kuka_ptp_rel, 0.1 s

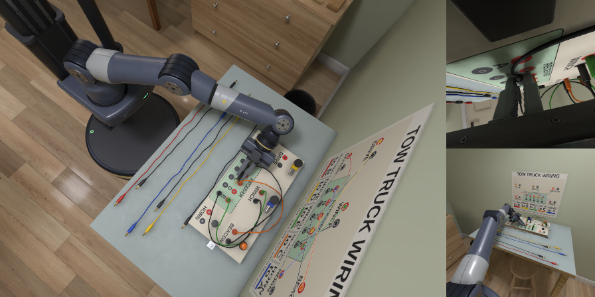R joints -17 78 19 -49 100 -74, 707 30 40, -1 -78 -62, 100 -1 -1, 11. Torso joints 384. Base. Camera 708 -175 831, -13 29 -95, 80 59 7

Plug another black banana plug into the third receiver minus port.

GRIP(0.0)
